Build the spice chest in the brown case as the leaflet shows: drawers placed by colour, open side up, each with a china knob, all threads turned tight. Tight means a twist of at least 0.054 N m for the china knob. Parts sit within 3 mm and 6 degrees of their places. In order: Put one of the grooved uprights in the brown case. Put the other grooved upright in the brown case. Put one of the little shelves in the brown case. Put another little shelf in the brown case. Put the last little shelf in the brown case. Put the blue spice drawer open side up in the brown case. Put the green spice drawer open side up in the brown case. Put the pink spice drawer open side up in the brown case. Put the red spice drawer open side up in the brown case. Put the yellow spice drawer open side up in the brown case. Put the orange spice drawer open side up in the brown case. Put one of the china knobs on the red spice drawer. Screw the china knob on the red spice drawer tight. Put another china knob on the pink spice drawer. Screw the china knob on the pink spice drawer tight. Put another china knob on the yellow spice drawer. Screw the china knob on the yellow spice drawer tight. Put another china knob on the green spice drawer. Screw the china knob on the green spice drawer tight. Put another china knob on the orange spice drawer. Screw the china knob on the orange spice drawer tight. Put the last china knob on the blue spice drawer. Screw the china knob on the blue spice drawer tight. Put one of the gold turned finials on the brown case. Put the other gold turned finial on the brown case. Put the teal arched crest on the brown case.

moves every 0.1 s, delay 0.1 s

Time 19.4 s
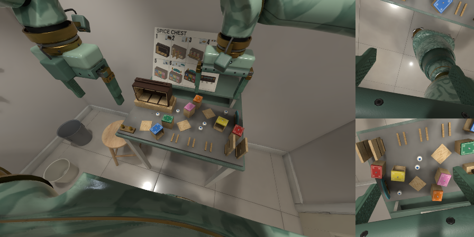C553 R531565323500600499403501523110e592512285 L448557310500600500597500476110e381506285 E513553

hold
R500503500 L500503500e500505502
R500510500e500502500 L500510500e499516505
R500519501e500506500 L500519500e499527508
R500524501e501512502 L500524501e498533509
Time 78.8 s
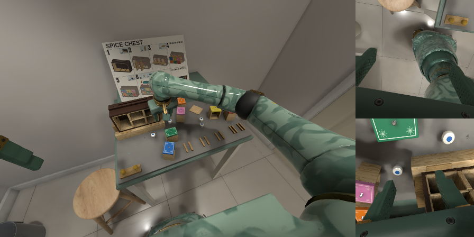C548 R486608350491598520411502454060e560562321 L419558269500600500596500526110e368515219 E484548

R556502533496484497500
R556502534496484497500
R556502535496484498500
R554503534497484498500
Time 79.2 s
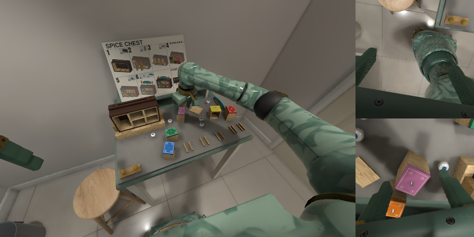C548 R509609365491599512424501434071e575562319 L419558269500600500596500526110e368515219 E484548

R549504532498486499500
R543504529499488499500
R531504522500490499500
R522505516501492499500
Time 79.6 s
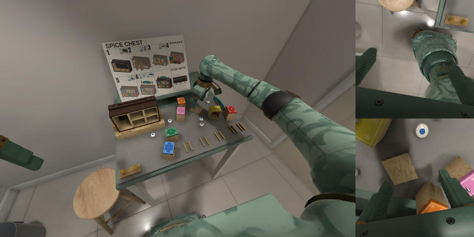C548 R528610377490599506438499421071e580561318 L419558269500600500596500526110e368515219 E484548

R511503508501496499500
hold
R500499500
hold
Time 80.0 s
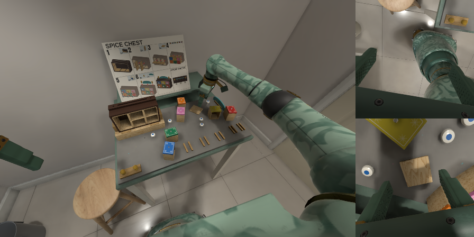C548 R536612383491599505446500416071e580561318 L419558269500600500596500526110e368515219 E484548

hold
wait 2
R499499499
hold
hold
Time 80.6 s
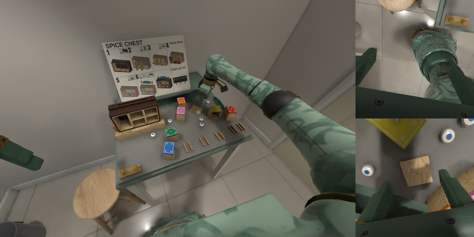C548 R536612383491599506446500416071e580561318 L419558269500600500596500526110e368515219 E484548

hold
R499515501
R498531502
R497538502500499500500
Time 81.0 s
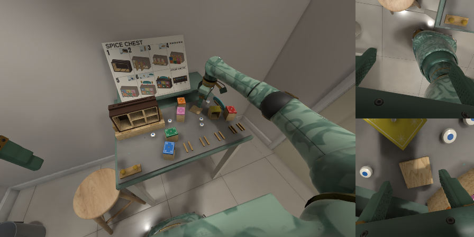C548 R535616383491599506446500416071e579562318 L419558269500600500596500526110e368515219 E484548

R497535502
R497529501
R498522500
R499512500
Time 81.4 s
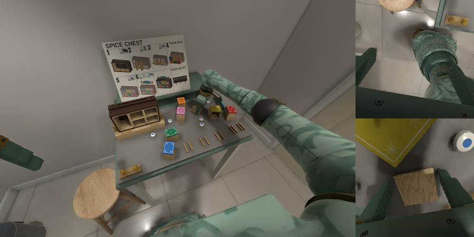C548 R534630384491599505446500416071e574568317 L419558269500600500596500526110e368515219 E484548

R500504500
hold
hold
R500501500500500500460
R500501500500500500460
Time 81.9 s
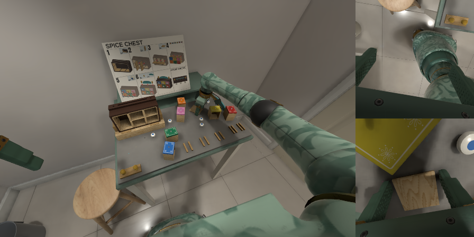C548 R534631384491599506446500416071e573569317 L419558269500600500596500526110e368515219 E484548

R500501500500500500460
R500501500500500500490
R500501500500500500490
R500501500500500500490
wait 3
R500501499
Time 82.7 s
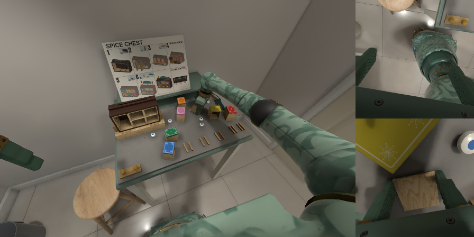C548 R534631384491599505446500416060e572569317 L419558269500600500596500526110e368515219 E484548

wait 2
R500488498
R499474496500501500500
R497462489500503500500
R493459479500506501500
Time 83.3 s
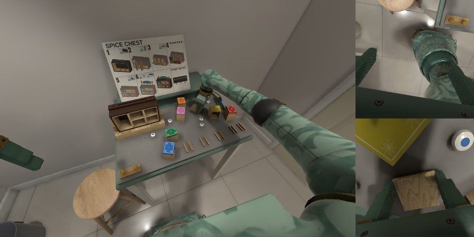C548 R534626383491599506446500416060e575567317 L419558269500600500596500526110e368515219 E484548

R485461468499509501500
R476466459498511500500
R467473455498512500500
R460479455499513500500
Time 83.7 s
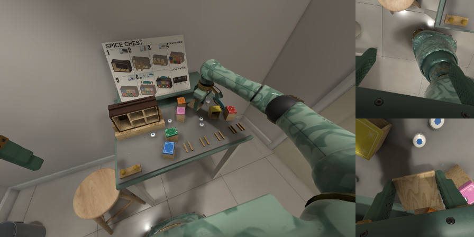C548 R527611371491599507436500423060e583563316 L419558269500600500596500526110e368515219 E484548

R454484455499513500500
R450488457499513500500
R447492459499512500500
R446495462499512501500
